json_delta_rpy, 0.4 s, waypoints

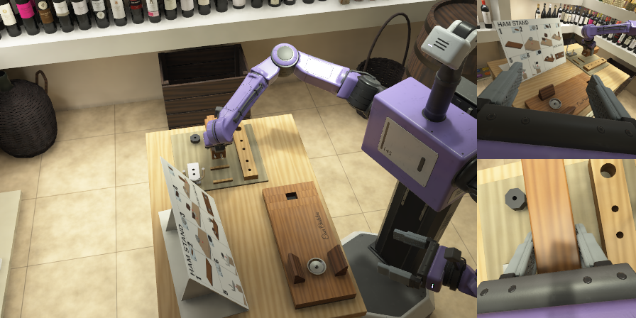R 497 -509 73, -22 -51 -83, -92 40 0, 54. L 488 250 342, 39 -90 -19, -92 -40 1, 94. Camera 1109 550 1311, -38 -56 -73, -82 57 -1

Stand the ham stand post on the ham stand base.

{"right": {"position": {"x": -8.6, "y": 39.0, "z": 65.6}, "rotation": {"roll": 10.3, "pitch": -0.7, "yaw": 10.3}, "grip": 0.47}, "left": {"position": {"x": -0.2, "y": 0.1, "z": 0.0}, "rotation": {"roll": 0.0, "pitch": 0.0, "yaw": 0.1}}}
